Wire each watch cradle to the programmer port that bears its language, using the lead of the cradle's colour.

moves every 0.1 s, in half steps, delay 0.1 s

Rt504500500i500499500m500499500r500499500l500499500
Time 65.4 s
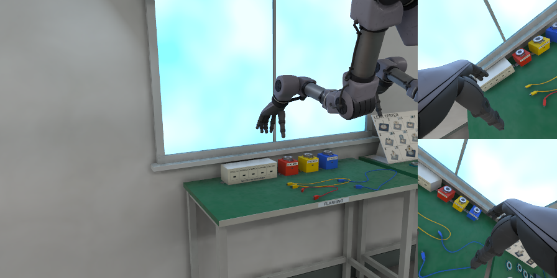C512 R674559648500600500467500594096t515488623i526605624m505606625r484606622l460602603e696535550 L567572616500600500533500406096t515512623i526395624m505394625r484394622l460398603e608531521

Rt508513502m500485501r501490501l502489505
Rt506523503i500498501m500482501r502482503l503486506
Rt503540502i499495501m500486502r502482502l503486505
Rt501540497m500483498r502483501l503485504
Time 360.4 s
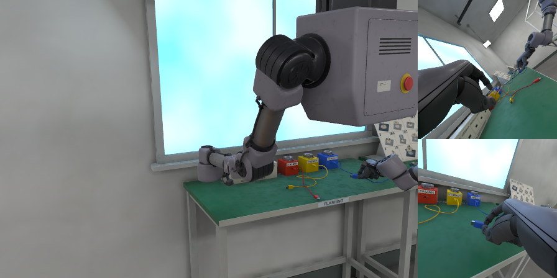C512 R656624622471582549537462585000t523554618i522568624m505536572r489532567l474532562e702558519 L545608603563561547442578476009t515471624i522437626m505457574r489460566l473462560e532572509

R439440542473516523500
R429444540473518523500
R423448535473518523500
R413452531471518525500
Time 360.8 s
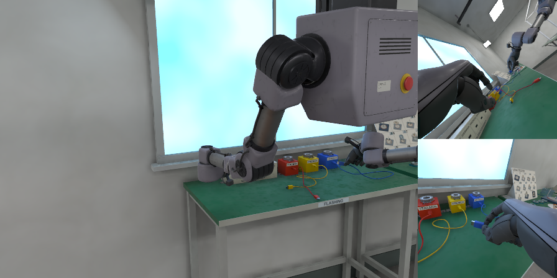C512 R643612630463585538552485584000t523554618i522568624m505536572r489532567l474532562e696564523 L545608603563561547442578476009t515471624i522437626m505457574r489460566l473462560e532573509

R409460529471518523500
R403464527471518523500
R399470525473516525500
R397476521473518525500
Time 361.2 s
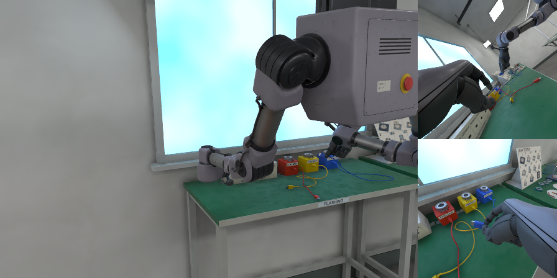C512 R623604636452584526562512577000t523554618i522568624m505536572r489532567l474532562e675578533 L545608603563562547442578476009t515471624i522437626m505457574r489460566l473462560e532573509

R399484517473518523500
R396490512473516523500
R390496512471516525500
R390504510471518525500
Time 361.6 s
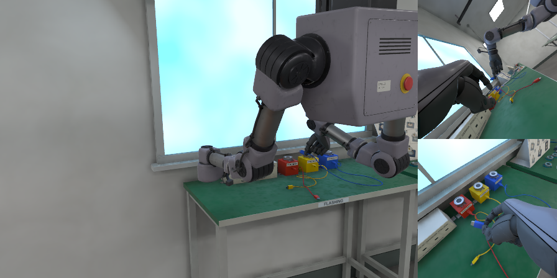C512 R601601638440578517566537565000t523554618i522568624m505536572r489532567l474532562e647584542 L545608603563562547442578476009t515471624i522437626m505457574r489460566l473462560e532573509

R392510508473518523500
R394520504473518523500
R394526502473518525500
R396534500473518525500
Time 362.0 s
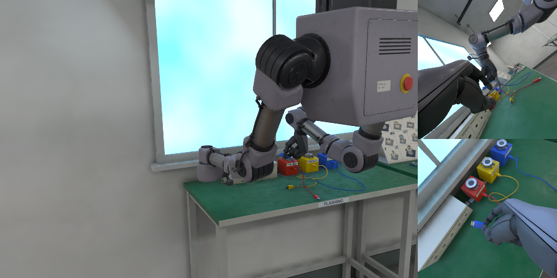C512 R578603640429569511565560546000t523554618i522568624m505536572r489532567l474532562e625582549 L545608603563562547442578476009t515471624i522437626m505457574r489460566l473462560e532573509

R398542499473518525500
R404552497473518525500
R408558495473516523500
R418560493475516521500
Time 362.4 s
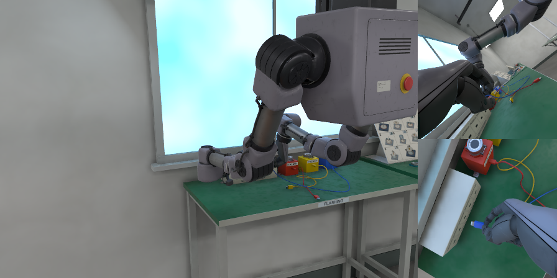C512 R556612639418557508557578525000t523554618i522568624m505536572r489532567l474532562e612578552 L545608603563562547442578476009t515471624i522437626m505457574r489460566l473462560e532573509

R430558494477516521500
R452548494483512515500
R472532497490506510500
R488516500
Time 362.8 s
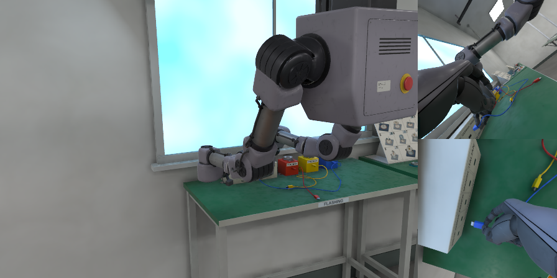C512 R543622638412548508548587508000t523554618i522568624m505536572r489532567l474532562e606574556 L545608603563562547442578476009t515471624i522437626m505457574r489460566l473462560e532573509

R498506500498502502500
hold
hold
hold
R498502508500502500500
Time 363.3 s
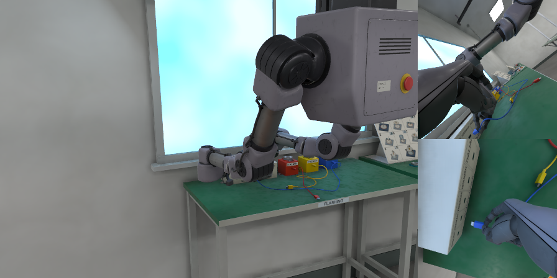C512 R542624638412546508547588506000t523554618i522568624m505536572r489532567l474532562e605573556 L545608603563562547442578476009t515471624i522437626m505457574r489460566l473462560e532572509

R496502514500504502500
R493502522498506502500
R493504526498506502500
R493504524498506502500
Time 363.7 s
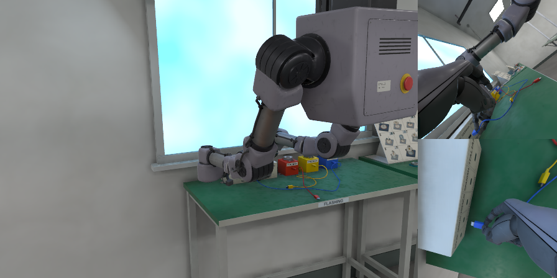C512 R541624640412546510546589504000t523554618i522568624m505536572r489532567l474532562e605572559 L545608603563562547442578476009t515471624i522437626m505457574r489460566l473462560e532572509

R493502518
R496500512
R498500508
R500504504
